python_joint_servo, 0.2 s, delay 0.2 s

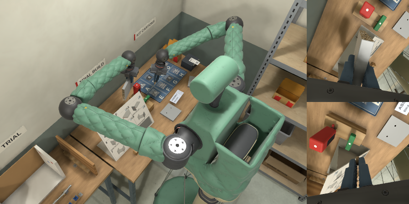R joints 94 66 -115 124 -91 58 104, 601 -282 1119, 0 29 -96, -75 -63 -19, 6. L joints 92 20 -98 105 -90 82 17, 681 -102 1218, 0 0 -100, -93 -37 0, 16. Torso joints 935. Base. Camera -150 740 2596, 35 -47 -81, -77 -63 4
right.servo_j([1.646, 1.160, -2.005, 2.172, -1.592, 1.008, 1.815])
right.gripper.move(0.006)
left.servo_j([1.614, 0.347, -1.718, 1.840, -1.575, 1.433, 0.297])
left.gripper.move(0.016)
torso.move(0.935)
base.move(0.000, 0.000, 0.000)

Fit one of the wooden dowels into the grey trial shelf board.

right.servo_j([1.645, 1.159, -2.005, 2.170, -1.591, 1.007, 1.814])
right.gripper.move(0.000)
left.servo_j([1.607, 0.348, -1.729, 2.038, -1.615, 1.430, 0.454])
left.gripper.move(0.000)
